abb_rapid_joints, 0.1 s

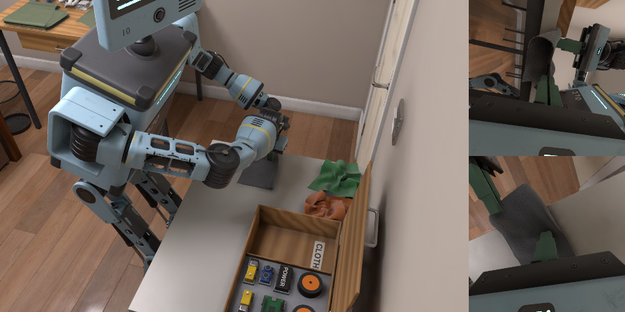R joints 92 -12 -95 67 73 -70 1, 423 187 16, 0 21 -98, 99 -17 -3, 0. L joints 26 49 -28 76 144 -83 -28, 357 274 5, 1 -100 0, -1 0 100, 2. Torso joints 437. Base. Camera 643 -932 1096, -22 69 -69, 96 29 -2
T_ROB_R: MoveAbsJ [91.8,-12.4,-95.1,66.8,72.7,-69.7,0.8], vmax, fine, tool0;
T_ROB_R: g_MoveTo 0.0;
T_ROB_L: MoveAbsJ [25.5,48.8,-27.5,76.2,144.0,-82.9,-28.0], vmax, fine, tool0;
T_ROB_L: g_MoveTo 1.9;
Set_torso [437.0];
Set_base [0.0,0.0,0.0];

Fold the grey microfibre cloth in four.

T_ROB_R: MoveAbsJ [91.7,-12.5,-95.2,66.5,72.7,-69.5,0.6], vmax, fine, tool0;
T_ROB_R: g_MoveTo 1.5;
T_ROB_L: MoveAbsJ [27.2,48.4,-27.6,74.3,143.8,-84.1,-27.5], vmax, fine, tool0;
T_ROB_L: g_MoveTo 0.0;
